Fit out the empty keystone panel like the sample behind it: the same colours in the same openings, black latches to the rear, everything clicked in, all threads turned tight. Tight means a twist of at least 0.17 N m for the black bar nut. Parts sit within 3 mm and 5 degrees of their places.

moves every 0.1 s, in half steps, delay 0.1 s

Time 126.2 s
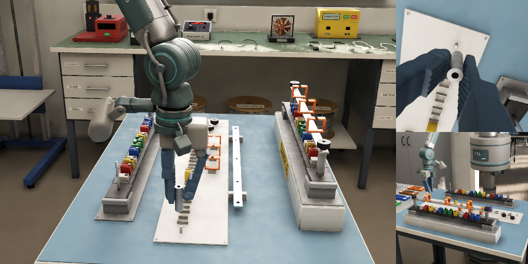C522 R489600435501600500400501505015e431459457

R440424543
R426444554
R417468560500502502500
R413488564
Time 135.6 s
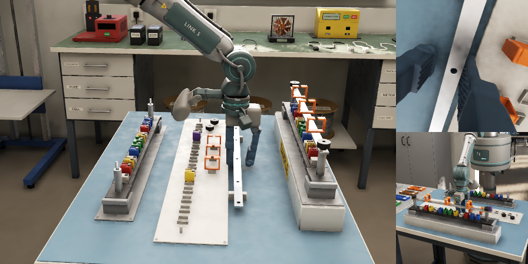C522 R522623507500600500400500506027e441508500

hold
hold
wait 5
R494494498
hold
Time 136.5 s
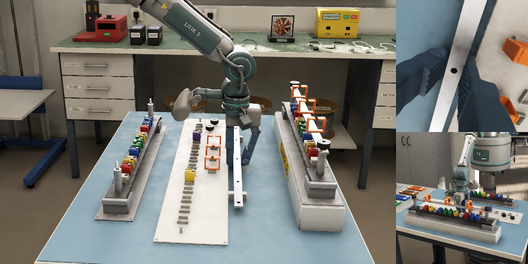C522 R522623507500600500400500506018e441508500

hold
hold
R492470498
R488440499
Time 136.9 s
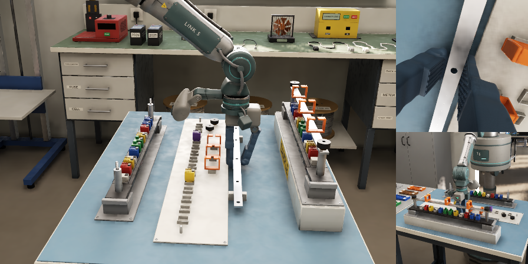C522 R522623507500600500400500506018e442504500

R480408499
R462400500
R440404503
R418420505
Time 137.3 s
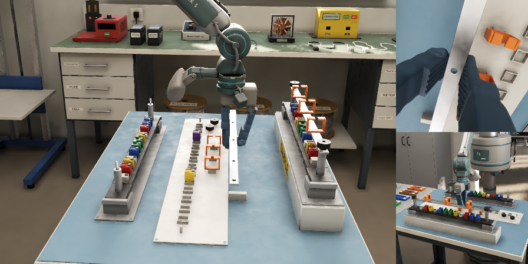C522 R517605507501600500400501506018e442475501

R400440505
R390460504
R386480504
R384492506
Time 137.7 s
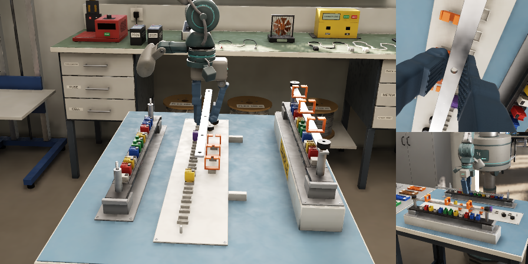C522 R496595508502600500400501506018e436453502

R384498506
R386498504
R392504504
R402510503
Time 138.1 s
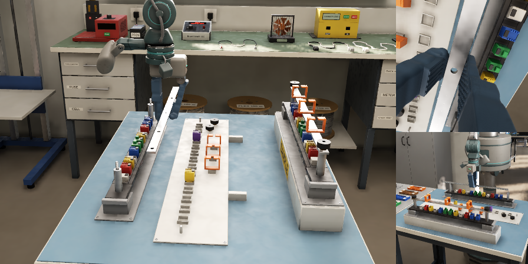C522 R472595509501600500400501506018e432443504

R430518504
R458522500
R480516499
hold
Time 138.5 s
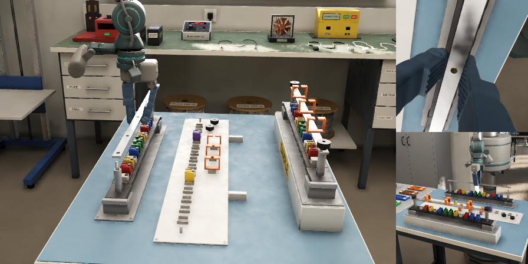C522 R460599510500600500400500506018e432444505

hold
hold
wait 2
R500498498
hold
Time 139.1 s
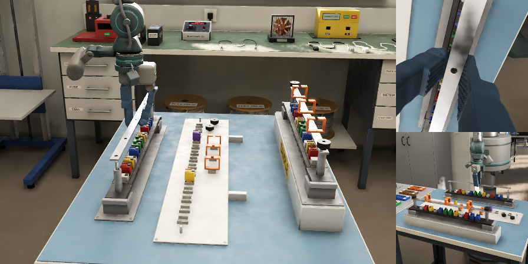C522 R460599510500600500400500506018e432444505

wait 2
R498498500
R498502500
R498504498
R498506498
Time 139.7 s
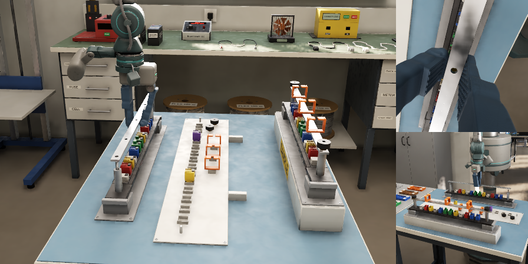C522 R460600510500600500400500506018e432445506

R498508498
R498508498
R498508498
R498508498
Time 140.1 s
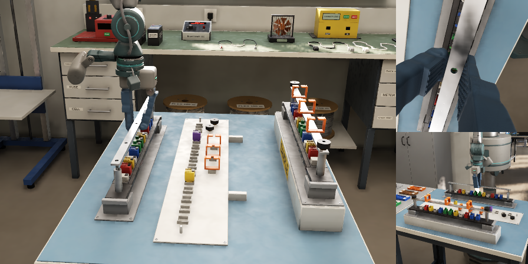C522 R460603510500600500400500506018e433447506

R496508498
R496508498
R498508500
R498508500
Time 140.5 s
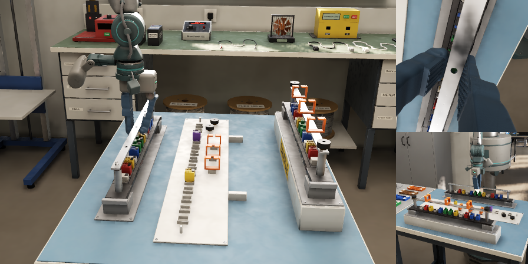C522 R459605510500600500400500506018e434449506

R498506498
R498496498
hold
hold
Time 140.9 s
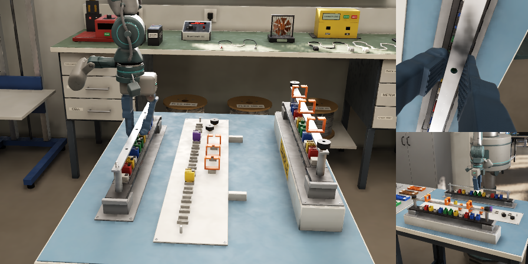C522 R460606510500600500400500506018e434449506

hold
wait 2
R500500496
R502504494
R502504494
